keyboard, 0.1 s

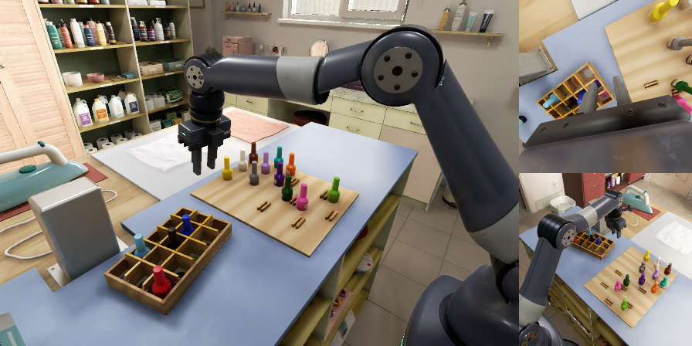R -125 337 597, -12 99 11, 69 1 73, 30. Base. Camera 492, 1 51 86, 100 -2 0

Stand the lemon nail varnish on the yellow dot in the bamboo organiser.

> d4 f1 w23 i1 j1
